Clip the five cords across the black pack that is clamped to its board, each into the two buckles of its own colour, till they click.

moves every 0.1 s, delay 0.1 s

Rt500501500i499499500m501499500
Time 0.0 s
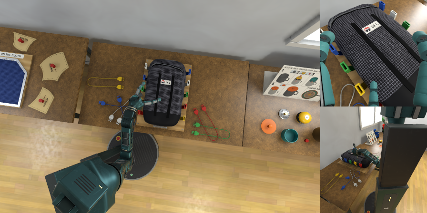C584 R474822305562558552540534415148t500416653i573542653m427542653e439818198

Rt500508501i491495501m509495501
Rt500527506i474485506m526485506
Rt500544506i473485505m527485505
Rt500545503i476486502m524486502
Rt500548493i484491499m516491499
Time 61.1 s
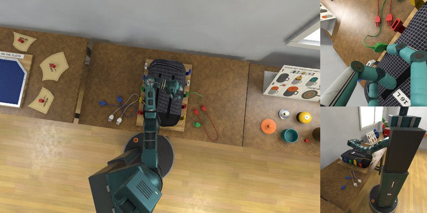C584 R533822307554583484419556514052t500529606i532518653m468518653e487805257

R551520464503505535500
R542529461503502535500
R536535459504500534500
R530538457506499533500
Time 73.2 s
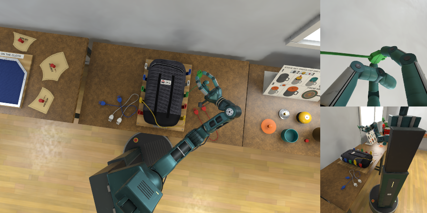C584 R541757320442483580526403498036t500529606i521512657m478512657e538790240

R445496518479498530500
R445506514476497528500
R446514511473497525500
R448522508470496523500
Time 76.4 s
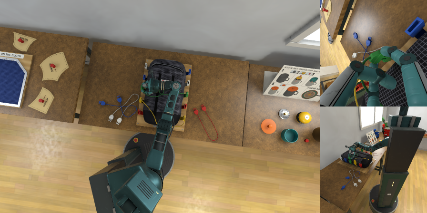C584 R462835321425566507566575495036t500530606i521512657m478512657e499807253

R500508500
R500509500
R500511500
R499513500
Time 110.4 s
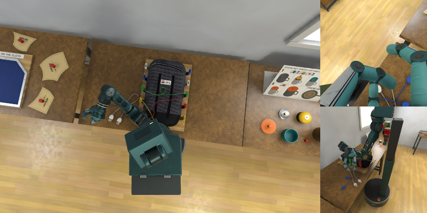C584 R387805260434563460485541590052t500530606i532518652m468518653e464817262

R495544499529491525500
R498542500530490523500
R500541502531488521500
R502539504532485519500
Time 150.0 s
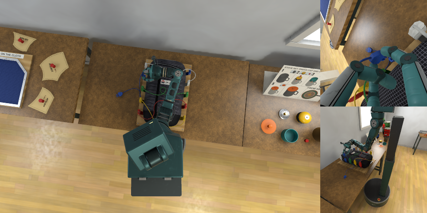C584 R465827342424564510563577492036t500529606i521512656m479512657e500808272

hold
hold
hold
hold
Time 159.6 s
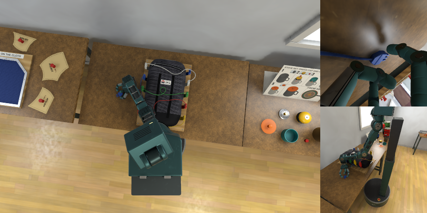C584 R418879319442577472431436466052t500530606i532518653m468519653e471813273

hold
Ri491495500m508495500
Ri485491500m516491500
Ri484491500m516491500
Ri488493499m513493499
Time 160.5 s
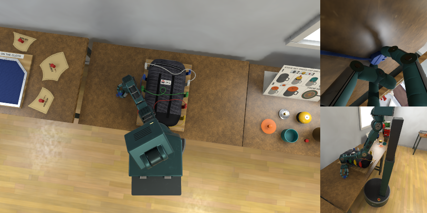C584 R418878319442577472432436466036t500529607i522512657m479512657e471812273

hold
hold
R499491500
R499477502501499498500
R499463509506498496500
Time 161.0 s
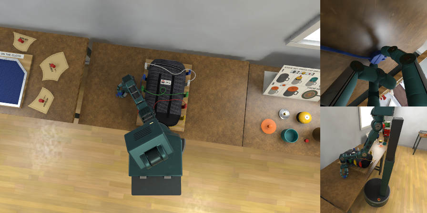C584 R418874320443577472431437465036t500530606i522513657m479512657e471813272

R499454515511497494500
R500448520516498492500
R502444523519499491500
R504443523520501491500
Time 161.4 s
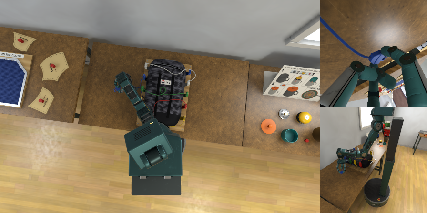C584 R419852328453588490426454450036t500529606i522513657m479512657e468812273

R506442523521503492500
R510442521521504494500
R512442519521505496500
R514443517521507496500
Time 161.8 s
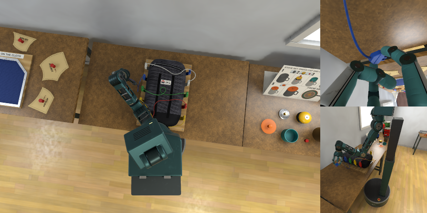C584 R423826339462590521420479445036t500530606i522513657m479512657e463809274

R515443515521508497500
R516443514520508498500
R517443513519509498500
R518443512518511498500
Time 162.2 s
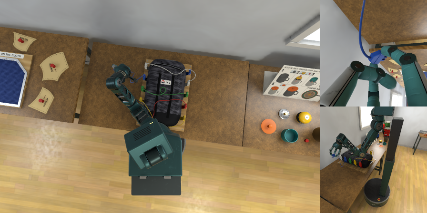C584 R430801346469580552412498452036t500530606i522513657m479512657e459806277

R520444511517512499500
R523445509517512499500
R526446507516513499500
R530448505515515499500
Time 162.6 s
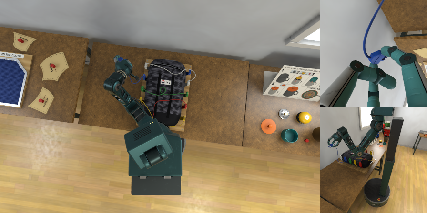C584 R441775350482564575405509470036t500529607i522513657m479512657e452800282

R534452504514517499500
R541458503512519498500
R548465502510521497500
R553476501508522497500
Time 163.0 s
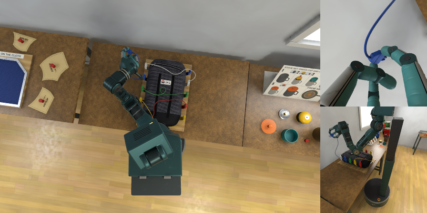C584 R459756352506549587401514499036t500530606i522513657m479512657e449794288

R557487501507522496500
R559497500504522495500
R559506499502522495500
R558514499500522495500
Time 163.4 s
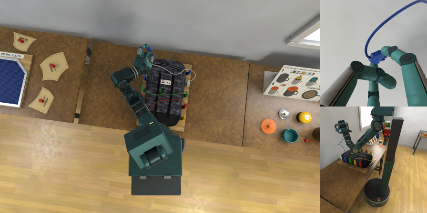C584 R486754352538542583407520532036t500529607i522513657m479512657e458796293

R556522500498521495500
R552529500497519494500
R549536500496518494500
R544542501494516495500
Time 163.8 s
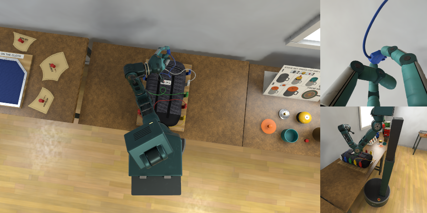C584 R510766352563541566423529557036t500530606i522513657m479512657e472803290

R539546501493514495500
R534550501493512495500
R529554501493511496500
R524557500493509497500
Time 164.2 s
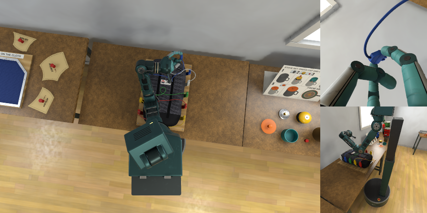C584 R526788352578541548438540567036t500529606i522513657m479512657e481809283

R519558500493506497500
R514559500492503498500
R510556501490502499500
R510544502483501501500
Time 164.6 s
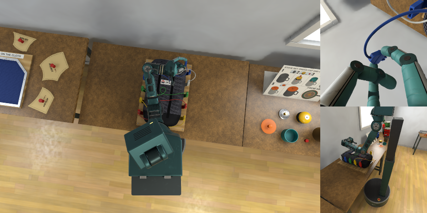C584 R533814351582543537444551565036t500530606i522513657m479512657e484812278

R512531503474500504500
R514520505468500505500
R515514505465500505500
R514511505468499505500
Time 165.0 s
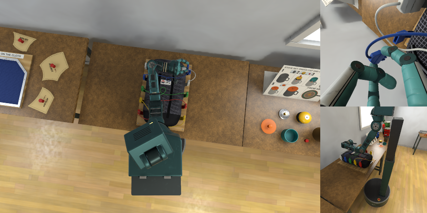C584 R539825353580559513441572537036t500530606i522513657m479512657e486808286

R512509504472499505500
R510506502478500504500
R507504502484500503500
R504502501492500501500
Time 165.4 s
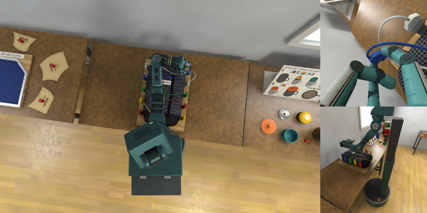C584 R543828353576564491436576511036t500529607i522513657m479512657e489802294

R501501500
R500500500500500500500
hold
hold
hold
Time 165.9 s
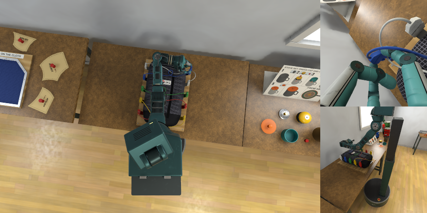C584 R543828353576564489436577509036t500530606i522513657m479512657e489801295

R496501509500497500500
R492502518500494500500
R490506520
R491511516
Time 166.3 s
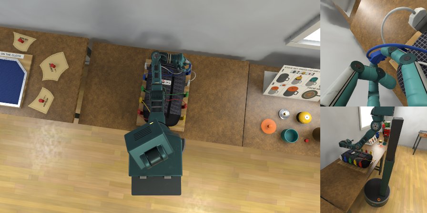C584 R541830359576564493436577506036t500529606i522513657m479512657e487798299

R495513508
R498513499
R499508489
R498504480
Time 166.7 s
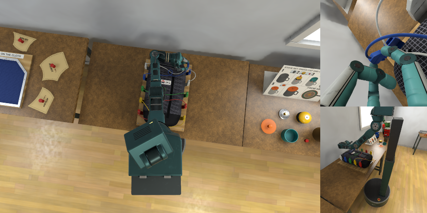C584 R539835359576564493436577506036t500530606i522513657m479512657e487797300

R496501474
R496500471
R496500470
R496500471500500499500
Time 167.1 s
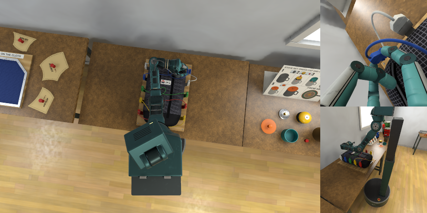C584 R538835347576565494436576506036t500530606i522513657m479512657e486808286

R497500476
R498499482
R499498490
R500497500
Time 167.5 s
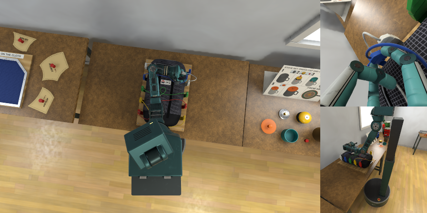C584 R537834339577564494436577506036t500529607i522513657m479512657e486812278

R505495513
R511492522
R513491525
R512493523
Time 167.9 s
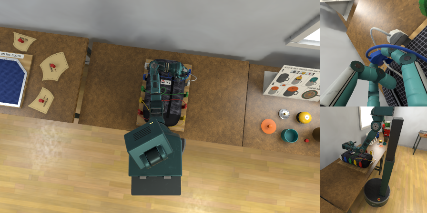C584 R540831347577564493436577506036t500530606i522513657m479512657e487808286

R510495518
R507496512
R503498506
hold
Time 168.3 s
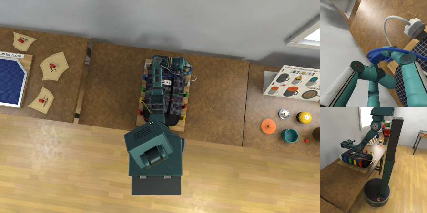C584 R543830353577564493436577506036t500529607i522513657m479512657e489804292

R500500500
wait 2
R500503500500501500500
R501506500499502500500
R501509500
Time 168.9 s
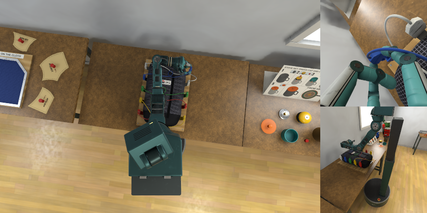C584 R543831353577564493437577506036t500529606i522513657m479512657e489803293

R500510500
R500509500
R500508500
R500508500
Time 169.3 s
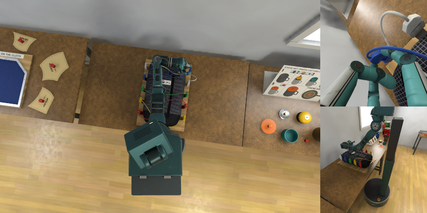C584 R544835353577564492437577506036t500530606i522513657m479512657e489803293

R500508500
R500509500
R500511500
R501513499
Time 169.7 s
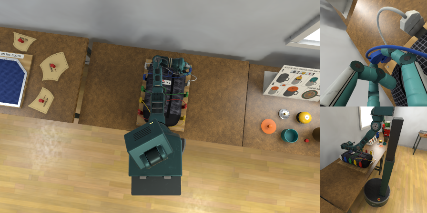C584 R544838353577564492437577506036t500529607i522513657m479512657e489802294

R502512499
R502512499
R503513500
hold
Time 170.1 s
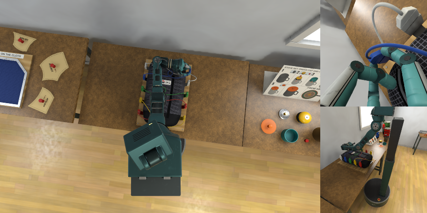C584 R544840353577563492437578507036t500530606i522513657m479512657e489801295

R502508500
R502505500
R501501500
R500499500
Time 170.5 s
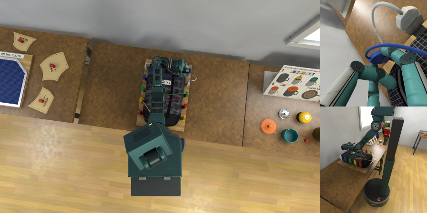C584 R544840353577563492437577506036t500529606i522513657m479512657e489802295

R500498500
R500498500
R500498500
hold
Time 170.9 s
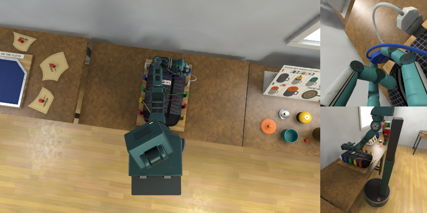C584 R544840353576564492436577506036t500530606i522513657m479512657e489802294

hold
Ri502501499m498501499
Ri514508500m482510500
Ri518510499
Ri518510499m482510499
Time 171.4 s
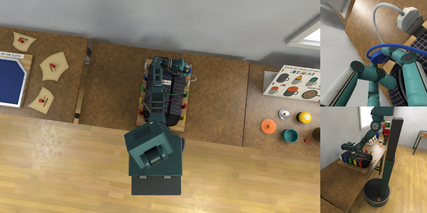C584 R544839353577564492437577506046t500530606i528516657m472516657e489802294

Ri503502498m497502498
Ri495497497m504498497
Rm507496497
Ri495497498
